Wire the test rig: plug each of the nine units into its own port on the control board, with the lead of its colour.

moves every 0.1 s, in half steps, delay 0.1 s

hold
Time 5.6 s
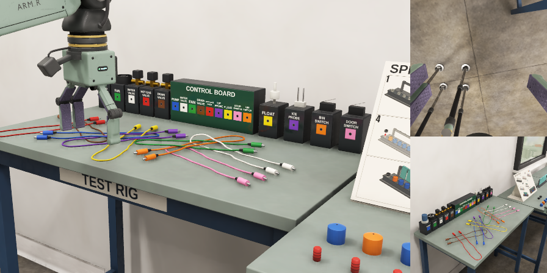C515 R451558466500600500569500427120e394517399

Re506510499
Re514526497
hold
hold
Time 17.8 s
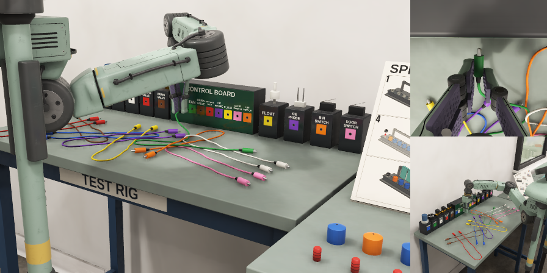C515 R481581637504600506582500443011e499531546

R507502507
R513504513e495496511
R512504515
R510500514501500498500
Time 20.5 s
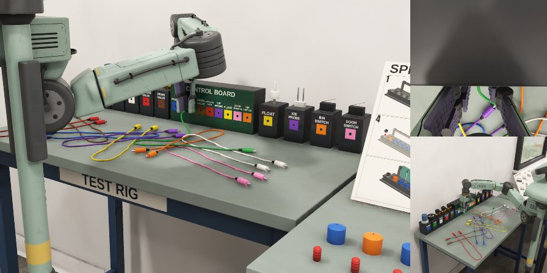C515 R485581642504600506583500444022e498532550

R491438466500518500500e498458474
R491438441500534500500e503458456
R494466415500552500500e512468424
R498498394499566502500e515476405
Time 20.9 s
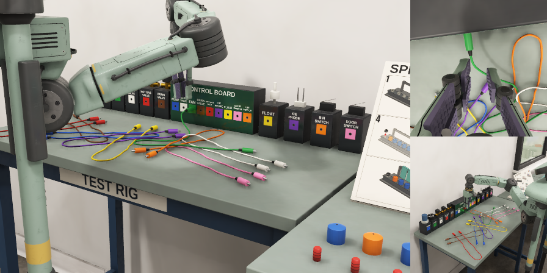C515 R483568632506600506571500429022e498524544

R501524393499568502500e514488402
R500540402499564502500e511496411
R501548433499546502500e507506442
R500548464499528502500e505510470
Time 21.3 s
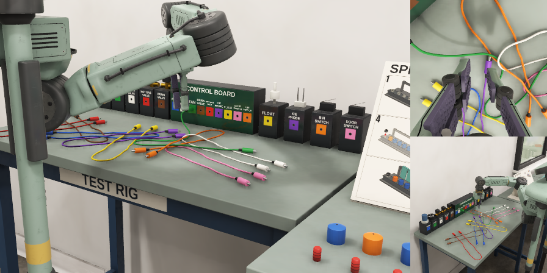C515 R483574610507600503530501405022e501520523

R500528488499512502500
R501508496
hold
R500500500
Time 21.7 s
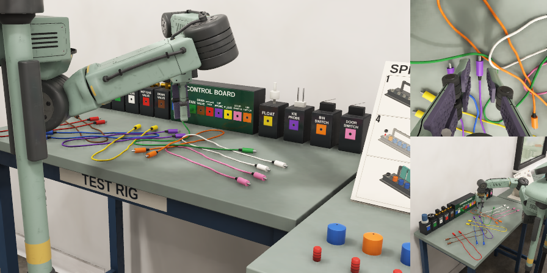C515 R483579607507600502522500402022e502522519

R499502502
R491512499
R482522495
R477538492500498500500
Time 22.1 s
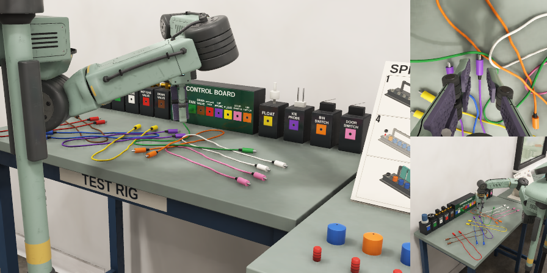C515 R482581607507600502522500402022e502522519

R478552493
R488548497500498500500
R496536499
R500518500
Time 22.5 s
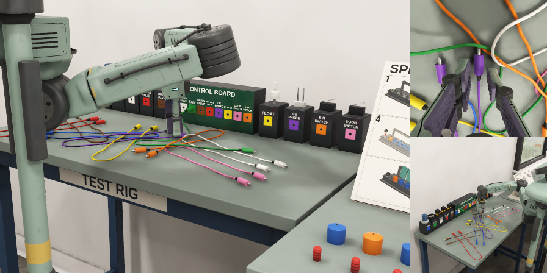C515 R478591606507600502523500403022e503526519

R500506500
hold
hold
R500500500500500500478
hold
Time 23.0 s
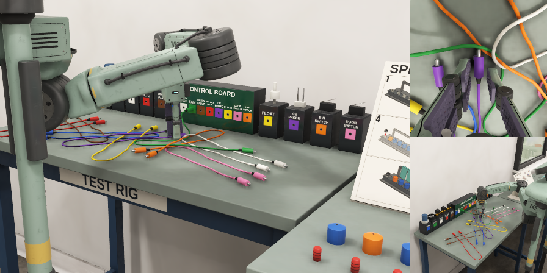C515 R478592606507600502523500403022e504528520

hold
hold
hold
hold
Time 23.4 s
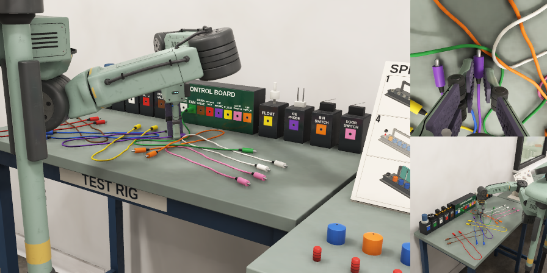C515 R478592606507600502523500403012e504528519

hold
hold
hold
hold
R500480500e495484497
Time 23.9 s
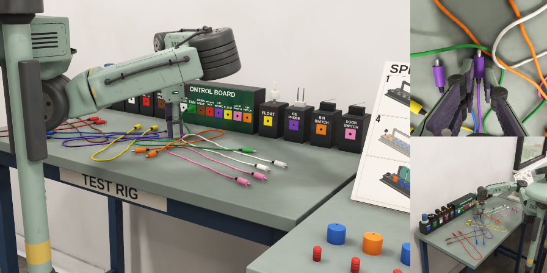C515 R478592606507600502523500403011e504528520

R503454499500498500500e491472496
R513426494500490500500e491472489
R528408490500480500500e490472479
R555412479500474500500
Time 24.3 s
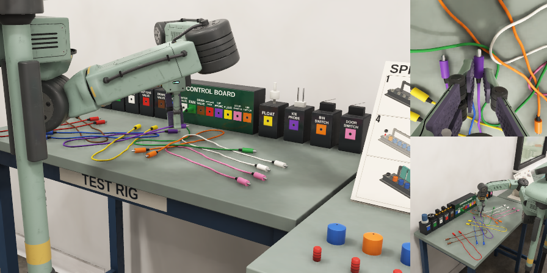C515 R480582606507600502527500404011e502523518

R582424470498472499500
R597442466497472501500
R605456461498472499500e499506461
R611474458500470500500e499510461
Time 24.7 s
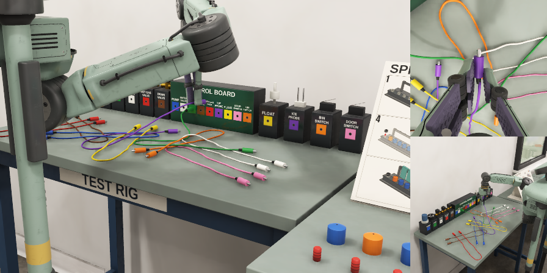C515 R496565600506600503546500411011e502522510

R611490458500470500500e502518468
R613510459499472497500e506530473
R609526462499472497500e508534481
R607540461499472497500e507532483
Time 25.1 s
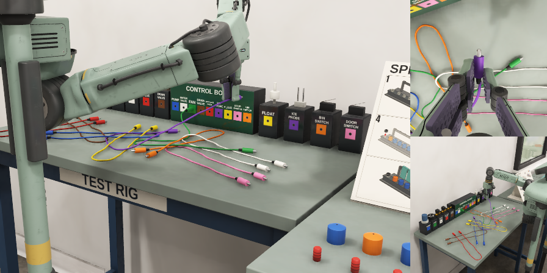C515 R520563591505600505564501423011e502526503

R602552464499472497500e508536491
R597558480501474498500e509538504
R589562496501478498500
R563552513499486497500
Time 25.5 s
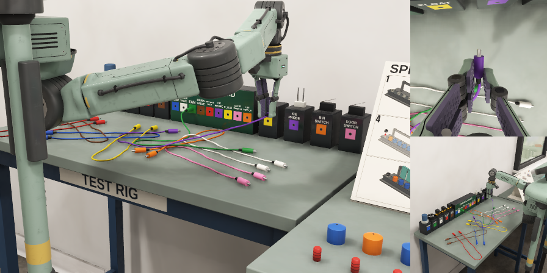C515 R543573584503600506579501438011e504534501

R535538523
R513520516
R503506507
hold
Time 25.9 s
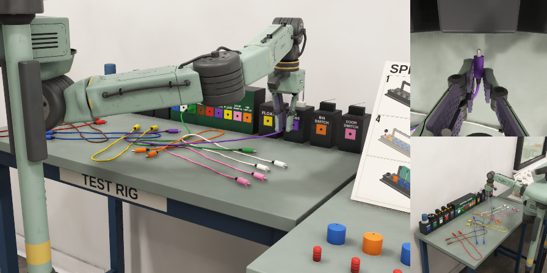C515 R552581587504600506582500443011e506539507

hold
R505500511
R511502517
R512502518
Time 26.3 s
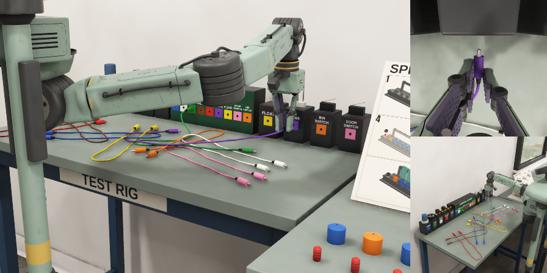C515 R553581588504600506582500443011e506539508

R511500517
R510500514
R509500515
R512500518
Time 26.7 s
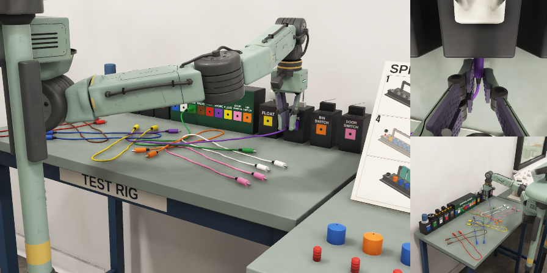C515 R555581591504600506582500443011e506539513

R515500522
R511502517
hold
hold
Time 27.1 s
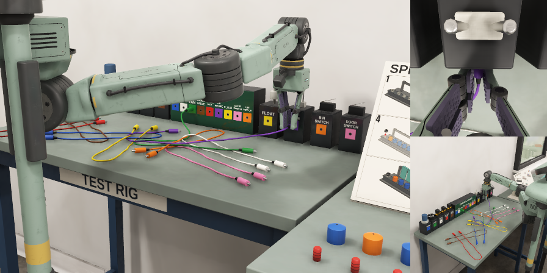C515 R556581593503600504583500444011e506539517

R504502508e501496496
R502502504e499494487
R502502501
R500500500
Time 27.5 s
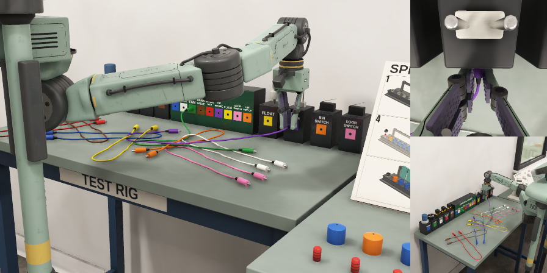C515 R556581593503600505583500444011e506538516

hold
hold
R499500502500500500510
hold
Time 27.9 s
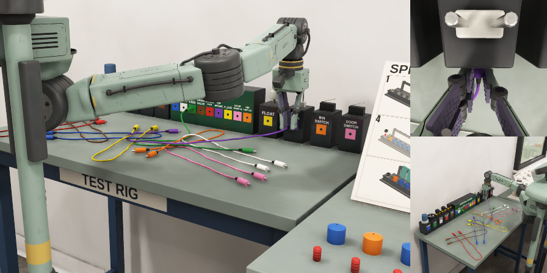C515 R556581593504600506582500443012e506538515

hold
hold
hold
hold
R498478496
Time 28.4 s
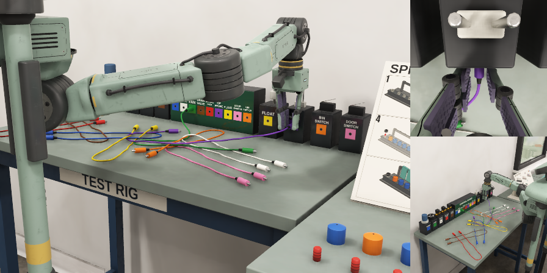C515 R556581593504600505582500443021e506538515

R491454492
R473436494500496500500
R453432502500490500500e492464487
R424452522500484500500e492468487
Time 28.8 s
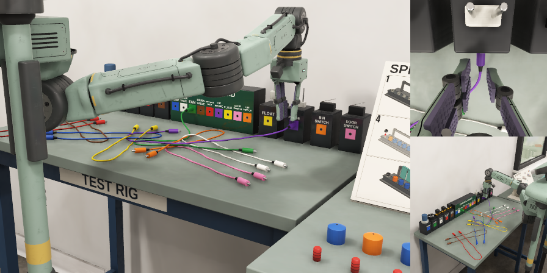C515 R553573592504600506583500444022e505534514

R395476539500482500500
R384494548499480502500
R383502550499478502500e501502513
R383506550501478503500e501500517
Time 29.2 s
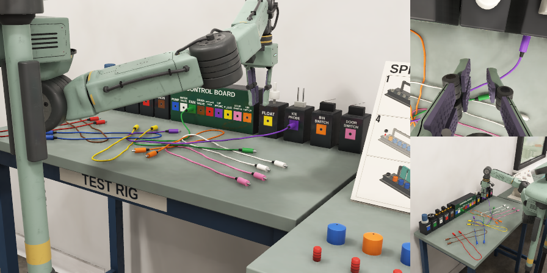C515 R533566599504600506590499456022e504530513

R383506550501478503500e500496526
R382506552500478500500e499496538
R382504552500478500500e498498547
R383504550501478503500e496496553
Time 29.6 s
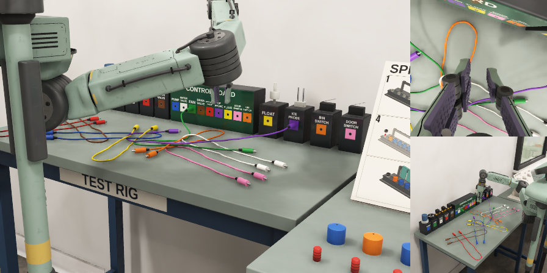C515 R507567610503600507596499472022e504529518

R386504549501480503500e493494558
R386506549501480503500e490496566
R382506552499478502500e486496572
R383504550500478500500e481494576
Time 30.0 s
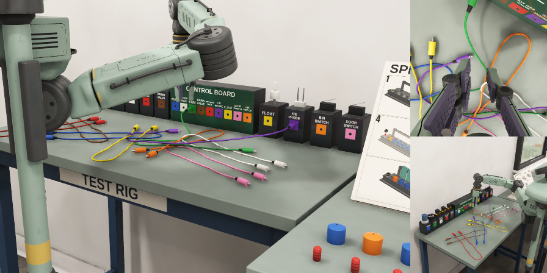C515 R484568619502600507599499485022e502528531

R383504550502478501500e476494580
R386504549502478501500e472494579
R383504550502478501500e463494586
R383504550500480500500e456492586
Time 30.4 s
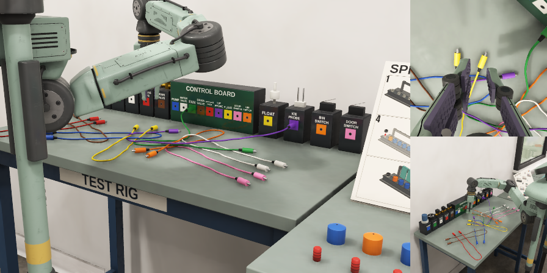C515 R455569631500600507600499504022e497526549

R384506548499480502500e450496587
R383504550501478503500e444498585
R383504550502478501500e438500584
R383504550502478501500e430500581
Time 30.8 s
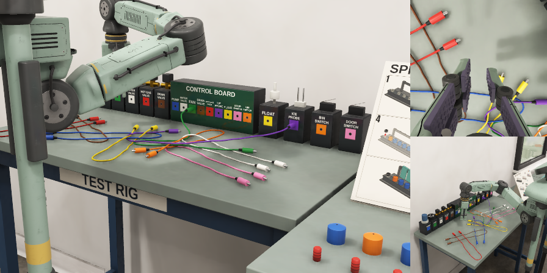C515 R429570641499600506598500520021e485525568

R385504551502478501500e423500576
R385506551502478501500e416502574
R387508548502480501500
R391516546502480501500
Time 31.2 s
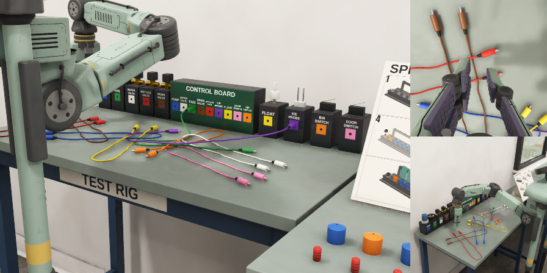C515 R404571652498600506593500536022e468525585

R400524542503480499500
R431534531503486499500e442516534
R462538518502492501500e472516517
R490524508
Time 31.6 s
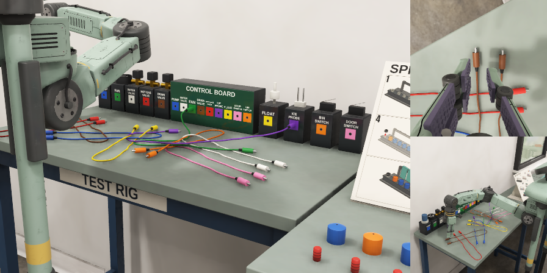C515 R382576660497600506587500549022e450529596

hold
hold
hold
R507510493
